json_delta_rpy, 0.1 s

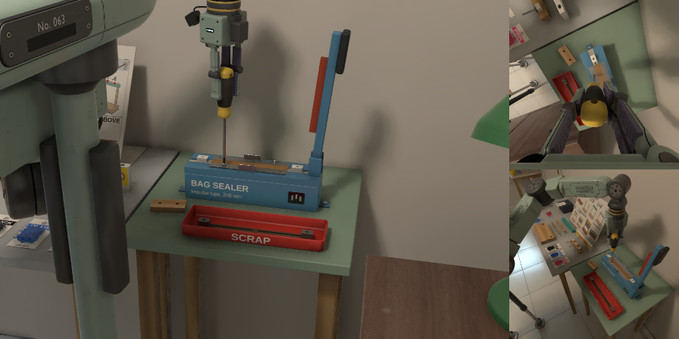R 735 -56 242, 0 0 -100, 96 -27 0, 30. Base. Camera -449 -498 642, 87 27 -41, 31 -95 3

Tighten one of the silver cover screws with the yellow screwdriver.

{"arm": {"position": {"x": 0.9, "y": -0.3, "z": 0.0}, "rotation": {"roll": 0.1, "pitch": -0.1, "yaw": -12.2}, "grip": 0.01}}
